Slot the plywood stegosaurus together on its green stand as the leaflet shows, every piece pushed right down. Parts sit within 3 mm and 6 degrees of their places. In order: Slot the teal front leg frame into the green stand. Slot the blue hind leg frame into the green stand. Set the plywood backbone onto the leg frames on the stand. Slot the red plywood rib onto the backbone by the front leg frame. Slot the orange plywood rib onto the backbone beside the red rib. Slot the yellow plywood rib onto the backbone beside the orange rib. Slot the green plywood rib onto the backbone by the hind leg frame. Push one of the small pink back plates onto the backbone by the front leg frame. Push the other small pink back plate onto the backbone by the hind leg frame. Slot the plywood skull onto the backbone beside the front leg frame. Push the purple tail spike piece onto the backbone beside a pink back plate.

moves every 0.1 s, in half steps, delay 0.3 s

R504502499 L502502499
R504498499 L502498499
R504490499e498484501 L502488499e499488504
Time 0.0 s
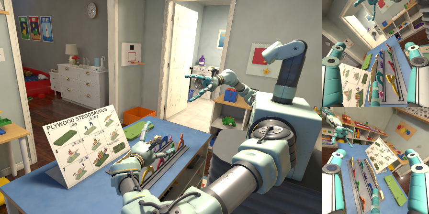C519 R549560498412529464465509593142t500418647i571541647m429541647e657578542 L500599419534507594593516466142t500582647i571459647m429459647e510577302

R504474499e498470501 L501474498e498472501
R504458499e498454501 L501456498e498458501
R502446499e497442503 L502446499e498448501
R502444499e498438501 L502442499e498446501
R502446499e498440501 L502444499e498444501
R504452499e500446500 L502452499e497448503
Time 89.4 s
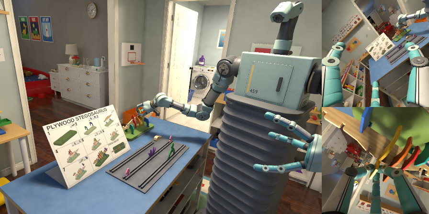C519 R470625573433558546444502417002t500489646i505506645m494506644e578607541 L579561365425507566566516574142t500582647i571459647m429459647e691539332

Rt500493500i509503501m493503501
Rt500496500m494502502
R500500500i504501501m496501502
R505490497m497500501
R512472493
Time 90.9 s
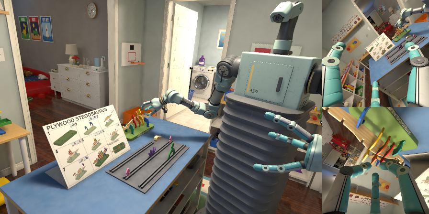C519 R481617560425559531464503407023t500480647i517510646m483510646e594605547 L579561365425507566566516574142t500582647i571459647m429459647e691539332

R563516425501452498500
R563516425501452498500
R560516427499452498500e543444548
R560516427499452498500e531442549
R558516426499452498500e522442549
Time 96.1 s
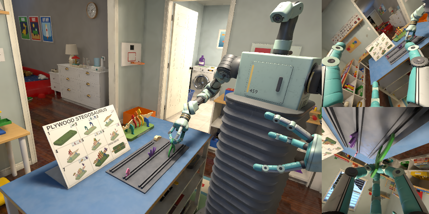C519 R528633489458564436584500446002t500490646i505506644m495506644e598576577 L579561365425507566566516574142t500582647i571459647m429459647e691539332

R476432616499550502500e598488480
R476434618500548500500t500523485i484482485m516482485e596512463
R474438615499548502500e583536449
R471442612500548500500e560554443
R466448609500550500500e532570440
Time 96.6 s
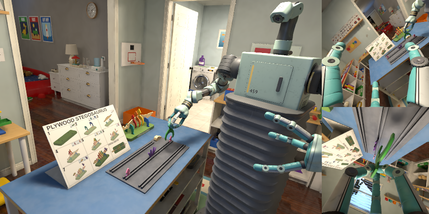C519 R524617509442564450565500424001t500490646i506506644m495506644e614568578 L579561366425507566566516574142t500582647i571459647m429459647e691539332

R458454607500550500500i485482486m515482485e504566452
R453462603500550500500e478550472
R447470602500550500500
R440474596500550500500
R434480595500550500500t500524484i486482486m514481486
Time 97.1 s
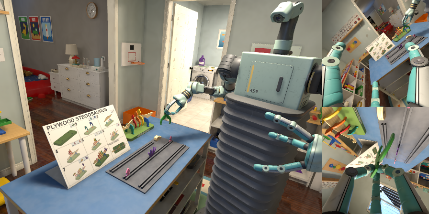C519 R517605532429564472536500407001t500490646i506506644m494506644e626578568 L579561365425507566566516574142t500582647i571459647m429459647e691539332

R427486589499550502500e418528506
R422492585502548501500e407532501
R417500582502548501500i487481487e398536494
R413502581502550501500e390530492
R411508580500550500500m513481487e388528487
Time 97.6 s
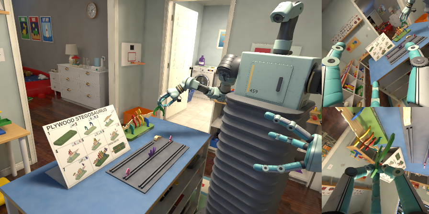C519 R505599552424564498502499400001t500490646i506505644m494506644e615583568 L579561366425507566566516574142t500582647i571459647m429459647e691539332

R412512578500550500500e387526481
R417528574500546500500t500525484i488481488m512481487
R427550566500540500500
R443572551500532500500
R460588535502522501500
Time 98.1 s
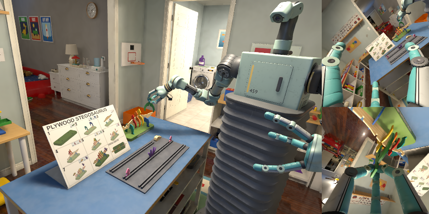C519 R487600570427564524468499405001t500489646i506505644m494505644e594589566 L579561365425507566566516574142t500582647i571459647m429459647e691539332

R479588519502514501500
R492578508t500526483i490481488m511481488
R499556502
R502534501
R502516501
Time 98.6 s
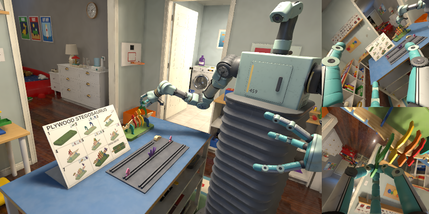C519 R475611580434564539449500414001t500489646i506505644m494505644e581595560 L579561366425507566566516574142t500582647i571459647m429459647e691539332

hold
Ri491480489m510480488
hold
hold
R498510499499502498500
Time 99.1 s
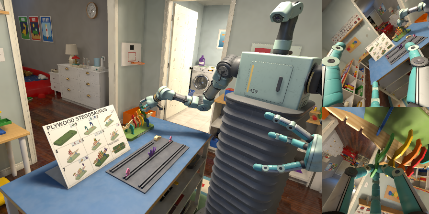C519 R475620581435564540447500415001t500489646i506505644m494505644e582597557 L579561366425507566566516574142t500582647i571459647m429459647e691539332

R495518497499506498500
R495530497
R497536497
R500540500
R502538501
R504528501
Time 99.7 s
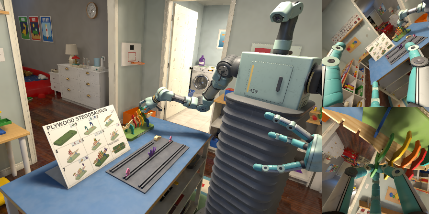C519 R474622580436565541445500416001t500489646i506505644m494505644e581597556 L579561366425507566566516574142t500582647i571459647m429459647e691539332

R504518501
R502508501
hold
R501506502498500499500
hold
